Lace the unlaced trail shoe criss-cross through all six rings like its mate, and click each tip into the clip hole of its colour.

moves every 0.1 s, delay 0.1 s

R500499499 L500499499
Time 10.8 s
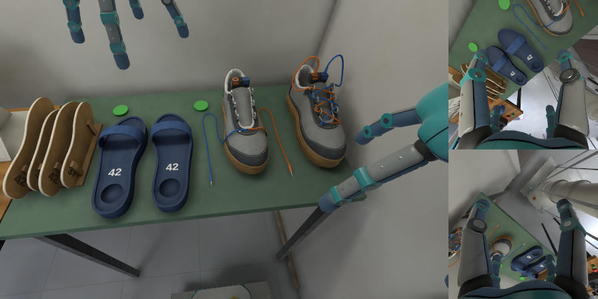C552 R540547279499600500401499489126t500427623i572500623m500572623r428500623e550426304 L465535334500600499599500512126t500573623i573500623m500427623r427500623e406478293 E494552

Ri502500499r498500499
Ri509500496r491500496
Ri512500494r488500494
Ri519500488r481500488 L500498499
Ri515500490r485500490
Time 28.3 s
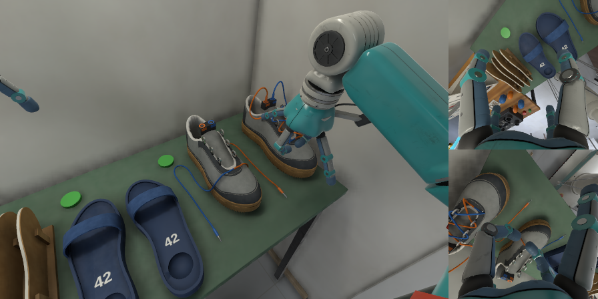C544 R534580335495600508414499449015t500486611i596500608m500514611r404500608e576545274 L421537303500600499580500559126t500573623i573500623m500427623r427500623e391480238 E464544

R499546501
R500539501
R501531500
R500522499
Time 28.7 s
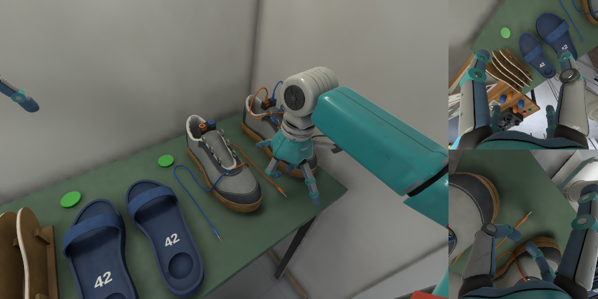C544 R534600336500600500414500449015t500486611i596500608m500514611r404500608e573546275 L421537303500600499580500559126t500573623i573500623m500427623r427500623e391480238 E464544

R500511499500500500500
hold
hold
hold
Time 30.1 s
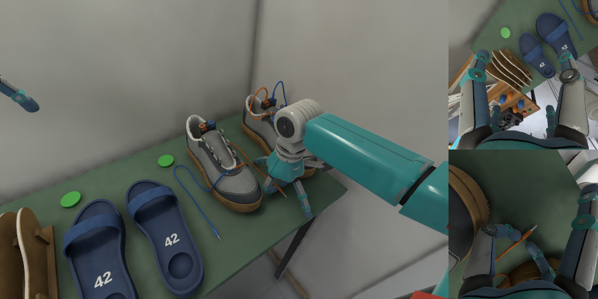C544 R534614337500600500415500447015t500486611i596500608m500514611r404500608e572546277 L421537303500600499580500559126t500573623i573500623m500427623r427500623e391480238 E464544

R500501499
hold
Rt500505500m500495500
hold
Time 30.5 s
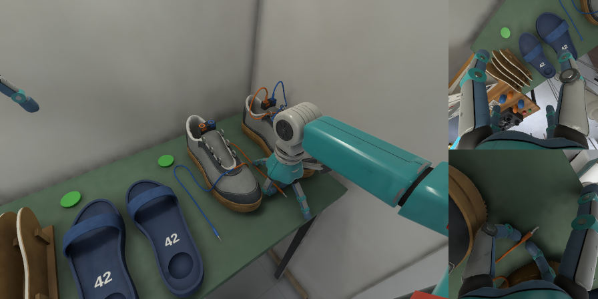C544 R533615337500600500415500447014t500486611i596500608m500514611r404500608e571546277 L421537303500600499580500559126t500573623i573500623m500427623r427500623e391480238 E464544

Rt500505500m500495500
Rt500505500m500495500
Rt500505500m500495500
Rt500505500m500495500
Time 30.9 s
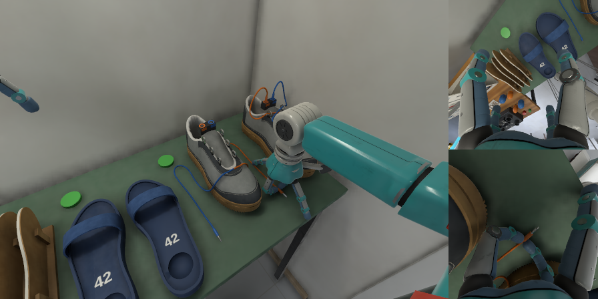C544 R533615337500600500415500447002t500493611i596500608m500508612r404500608e571546277 L421537303500600499580500559126t500573623i573500623m500427623r427500623e391480238 E464544

Rt500502498i499500501m500496497r501500501
Rt500505496i497500503m500492495r503500503
R501498500i495500504r505500504
R501493500t500504498i495500504m500494497r505500504
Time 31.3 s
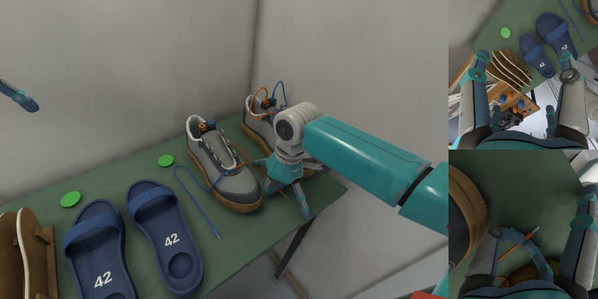C544 R533615337500600500415500447000t500494611i595500610m500507612r405500609e571546277 L421537303500600499580500559126t500573623i573500623m500427623r427500623e391480238 E464544

R501485499i495500504m500495497r505500504
R500477499i495500504r505500504e500500496
R499467501502500501500i495500503r505500503
R498458503505500503500r504500503
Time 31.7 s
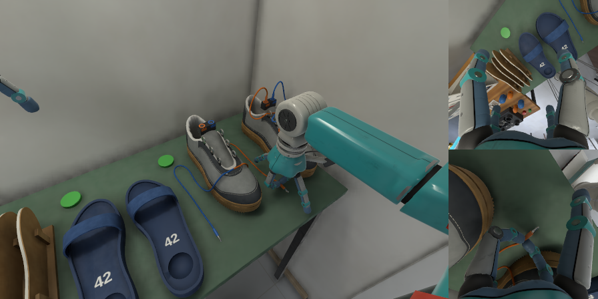C544 R533608337500600500415500447000t500494612i589500614m500507612r411500614e572546277 L421537303500600499580500559126t500573623i573500623m500427623r427500623e391480238 E464544

R497454505507500505500
R496453507508500506500
R494457509509500506500e501500499
R493465510507500505500e497501501
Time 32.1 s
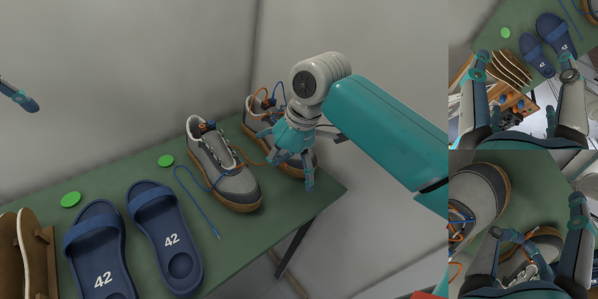C544 R531589340493599512415500447000t500494612i586500616m500507612r414500616e575545275 L421537303500600499580500559126t500573623i573500623m500427623r427500623e391480238 E464544

R494476508505500503500
R497489504
hold
hold
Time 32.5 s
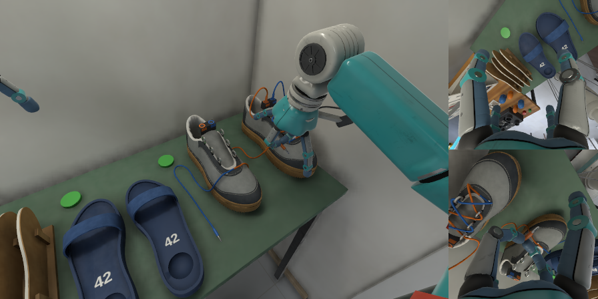C544 R529581343489598518415500447000t500494612i586500616m500507612r414500616e574546275 L421537303500600499580500559126t500573623i573500623m500427623r427500623e391480238 E464544

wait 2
R500499500500501501500
R499499499500504501500
R498499498499507501500e500500500
R496499498499511502500e501499502
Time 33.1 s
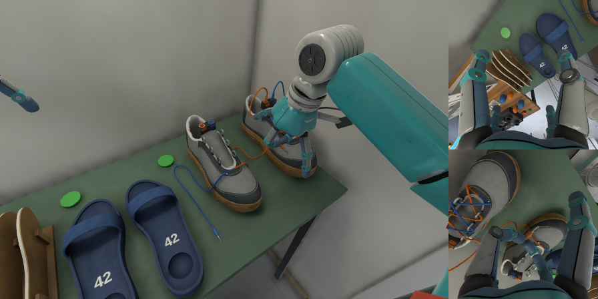C544 R529581343489598518413499450000t500494612i586500616m500507612r414500616e574546275 L421537303500600499580500559126t500573623i573500623m500427623r427500623e391480238 E464544

R495500499499515503500e500500501
R494500498499518503500e499500500
R492500498499520504500e498500500
R491500498500523505500e498500500
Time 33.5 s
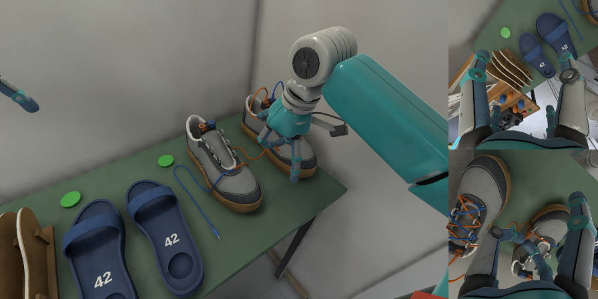C544 R526581342489598519404495472000t500494612i586500616m500507612r414500616e574546276 L421537303500600499580500559126t500573623i573500623m500427623r427500623e391480238 E464544

R490500497500525505500e499501499
R490500497500527505500e499500500
R490499497500528506500e498500500
R490499497501528506500e498500500
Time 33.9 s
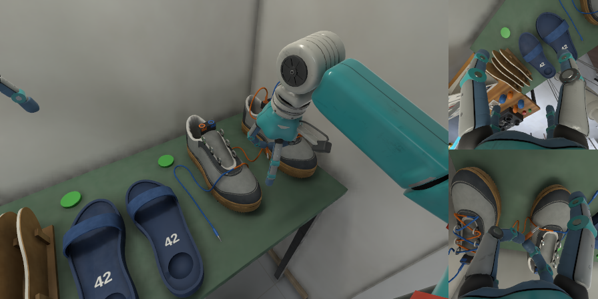C544 R522582342490597523401487510000t500494612i586500616m500507612r414500616e573546275 L421537303500600499580500559126t500573623i573500623m500427623r427500623e391480238 E464544

R490499496502528505500e498500500
R490499497503528505500e498500501
R490499497503528505500e497500502
R490498497503526505500i500500501m500494496e496500504
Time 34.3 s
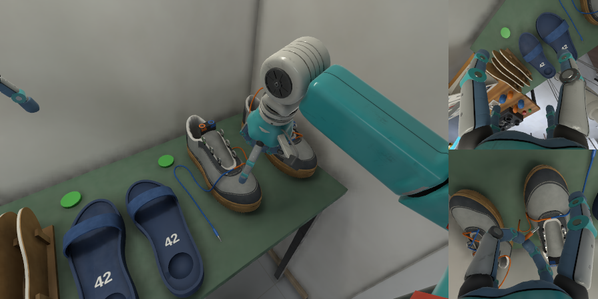C544 R517582341494595530415479548000t500494612i586500616m500507612r414500616e572546276 L421537303500600499580500559126t500573623i573500623m500427623r427500623e391480238 E464544

R491498497503524504500m500495496e495500504
R492498497503523503500e495500505
R493498497503521503500i499500500e494500505
R494498498503518502500i501500499e494500505
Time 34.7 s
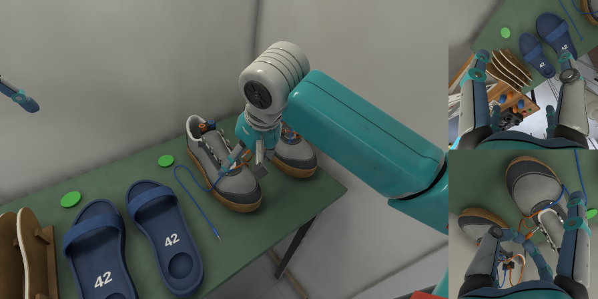C544 R513581340500593536438472573000t500494612i586500616m500507612r414500616e570546277 L421537303500600499580500559126t500573623i573500623m500427623r427500623e391480238 E464544

R494498498503515502500e494500505
R495497498502512501500i501500500e495499504
R497498498502508501500e496499503
R498498499501505501500
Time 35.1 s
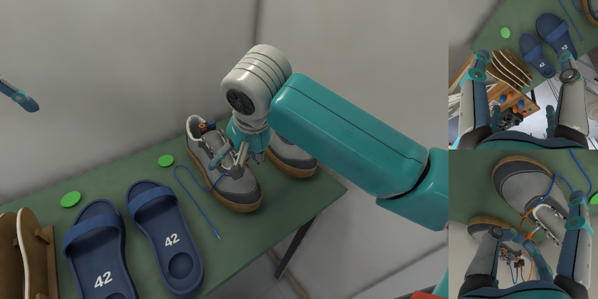C544 R511581339506592539455468583000t500494612i588500616m500507612r414500616e567546279 L421537303500600499580500559126t500573623i573500623m500427623r427500623e391480238 E464544

Ri502500498
hold
hold
hold
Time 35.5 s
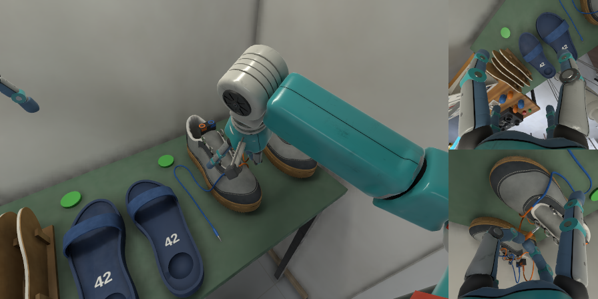C544 R511581339507592539458467585000t500494612i586500617m500507612r414500616e567546279 L421537303500600499580500559126t500573623i573500623m500427623r427500623e391480238 E464544

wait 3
R495502503501504499500
R490506507501508498500
R488511506501510497500
R490514504501510497500
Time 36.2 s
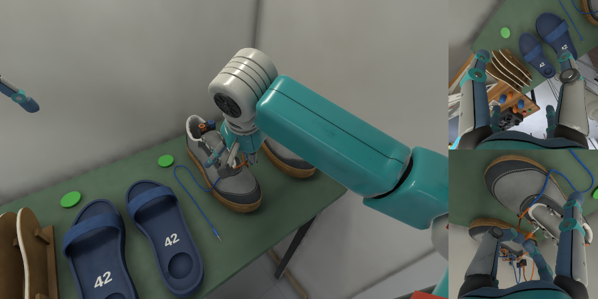C544 R509582341510591540462467587000t500494612i586500617m500507612r414500616e563546280 L421537303500600499580500559126t500573623i573500623m500427623r427500623e391480238 E464544

R492512501501508498500
R493508499500506499500
R493505498500503501500
R494503498500501503500
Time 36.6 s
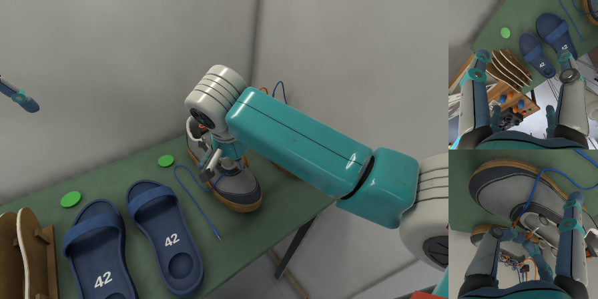C544 R505588342518590539472467590000t500494612i586500617m500507612r414500616e555545281 L421537303500600499580500559126t500573623i573500623m500427623r427500623e391480238 E464544

R494502498499500503500
R495501498499500503500
R497500499
hold
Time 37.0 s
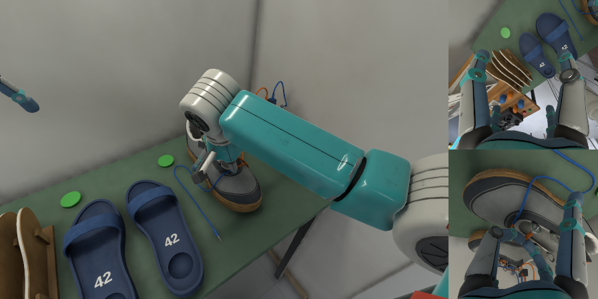C544 R502589341515591538474467591000t500494612i586500617m500507612r414500616e554545281 L421537303500600499580500559126t500573623i573500623m500427623r427500623e391480238 E464544

hold
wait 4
R500499499498496504500
R499500500496491508500
R500500500495490510500
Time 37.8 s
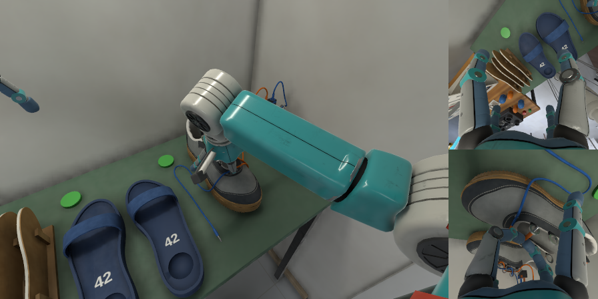C544 R502590341512592537473467591000t500494612i586500617m500507612r414500616e555545280 L421537303500600499580500559126t500573623i573500623m500427623r427500623e391480238 E464544

R499500500495489510500
R498501500495487509500
R496500500495486507500
R496500499498489501500
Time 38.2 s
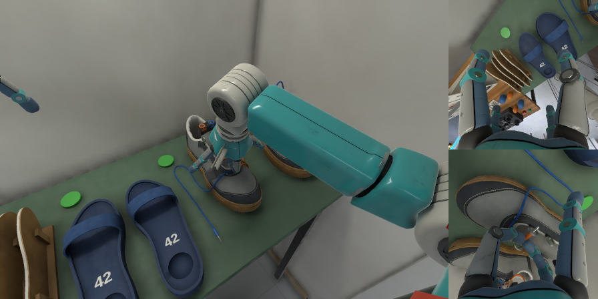C544 R500591341493595530462470588000t500494612i586500617m500507612r414500616e561545281 L421537303500600499580500559126t500573623i573500623m500427623r427500623e391480238 E464544

R497499499502494495500
R497499498505496492500
R497499498505497492500m500495497
Rt500501498m500497497r497500498
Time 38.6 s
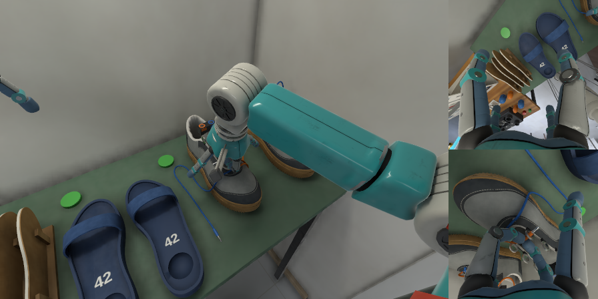C544 R499591341493595530451471582000t500494612i586500617m500507612r414500616e561545283 L421537303500600499580500559126t500573623i573500623m500427623r427500623e391480238 E464544

R500499499501500498500t500496499i509500493m500502499r493500495
Rt500493499i508500494m500505499r491500493
Rm500506500r493500494
Rr496500496
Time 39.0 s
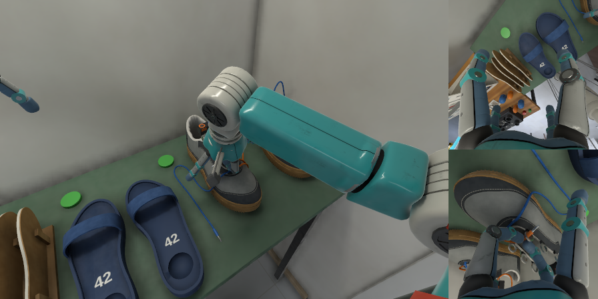C544 R498591341497595532448471581004t500491611i591500613m500509611r408500612e560545283 L421537303500600499580500559126t500573623i573500623m500427623r427500623e391480238 E464544

Ri503500497r497500497
Ri503500497m500501500r498500498
R500498499r498500498
R500494498503498498500
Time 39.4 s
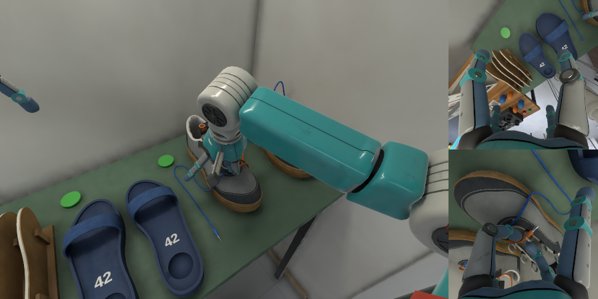C544 R498591341497595532449471581013t500487611i593500611m500513611r407500611e560545283 L421537303500600499580500559126t500573623i573500623m500427623r427500623e391480238 E464544

R499490498506497496500r498500498
R499489497508497494500r498500498e501499504
R497490497509496492500r496500496
R495492497510495492500
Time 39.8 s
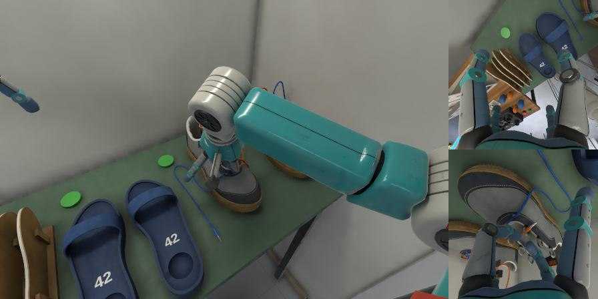C544 R498587340502591541443468576013t500487611i593500611m500513611r409500613e560545284 L421537303500600499580500559126t500573623i573500623m500427623r427500623e391480238 E464544

R494494497509496493500
R496496498506498495500
R499497499502499498500
hold
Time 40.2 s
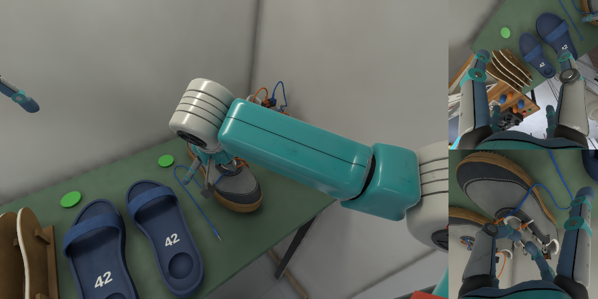C544 R496586339508586551436465569013t500487611i593500611m500513611r408500612e559544285 L421537303500600499580500559126t500573623i573500623m500427623r427500623e391480238 E464544

hold
hold
R500499499
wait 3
R498502498498505500500
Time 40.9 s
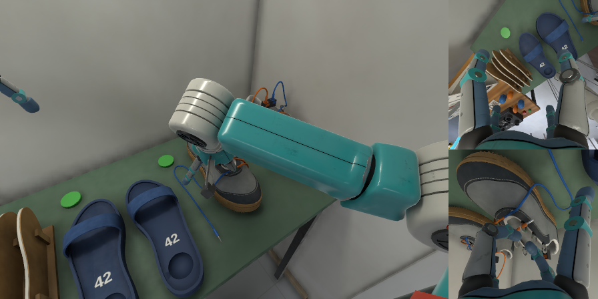C544 R496586339508586550436465569013t500487611i593500611m500513611r408500612e558544285 L421537303500600499580500559126t500573623i573500623m500427623r427500623e391480238 E464544

R496505496496509499500
R495507495496510499500
R495508496496509499500
R497508498
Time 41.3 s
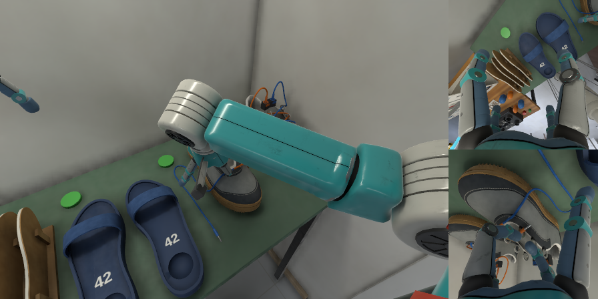C544 R495588338514588546443469577013t500487611i593500611m500513611r408500612e553544284 L421537303500600499580500559126t500573623i573500623m500427623r427500623e391480238 E464544

R499509500499502500500
R500508501
R501505502
hold
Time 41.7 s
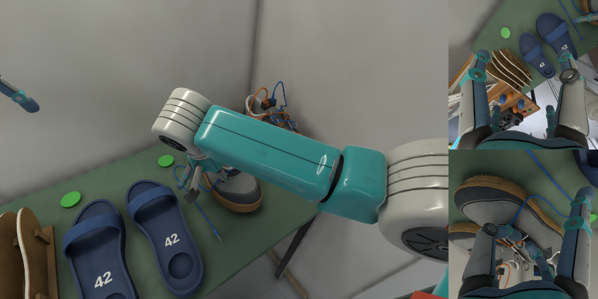C544 R493592338516589542447471580013t500487611i593500611m500513611r408500612e550544284 L421537303500600499580500559126t500573623i573500623m500427623r427500623e391480238 E464544

hold
Rt500504500m500496500
Rt500505500m500495500
Rm500495500
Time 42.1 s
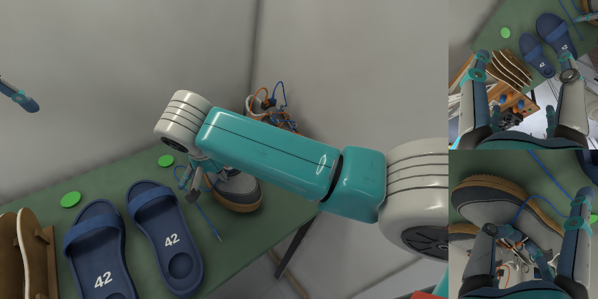C544 R494593338516589543447471580011t500488611i593500611m500513611r408500612e550544284 L421537303500600499580500559126t500573623i573500623m500427623r427500623e391480238 E464544

Rt500505500m500494499
Rt500505500m500495499
Rt500505500m500495500
Rt500501499m500497498r496500497
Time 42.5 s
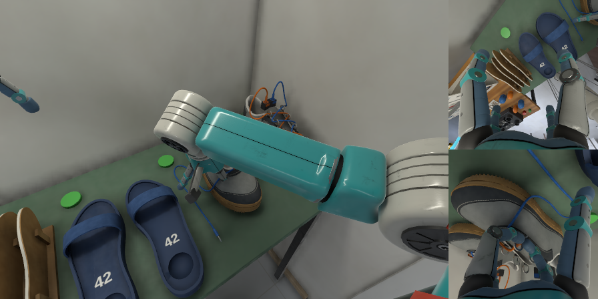C544 R494593338516589543447471580000t500494611i593500611m500506611r408500612e550544284 L421537303500600499580500559126t500573623i573500623m500427623r427500623e391480238 E464544

Rt500503497i499500500m500494495r499500499
R500499500500501500500i497500502r502500502
R497500500500505504500t500505497i496500503m500493495r505500504
R494501499501509507500i498500502r505500504
